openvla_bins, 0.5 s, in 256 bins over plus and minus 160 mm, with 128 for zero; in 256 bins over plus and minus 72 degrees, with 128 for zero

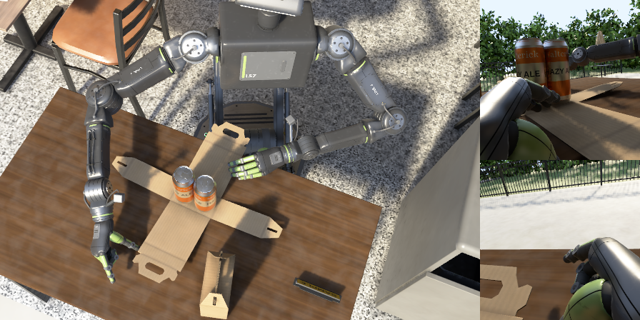R -332 296 1481, 56 73 39, -45 66 -60, 72, tips 15 -13 123, 16 106 124, 6 43 74, -10 40 66, -22 40 59. L 1 3 1665, -85 15 50, 45 -27 85, 96, tips 16 12 123, 21 -104 125, 4 -106 125, -13 -107 122, -28 -104 102. Base. Camera 1511, 5 -44 -90

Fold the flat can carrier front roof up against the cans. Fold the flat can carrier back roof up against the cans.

153 108 99 131 127 127 192 128 128 128 128 128 128 128 128 128 128 128 128 128 128 128 115 102 76 129 126 113 255 128 128 128 128 128 128 128 128 128 128 128 128 128 128 128 128 128 128
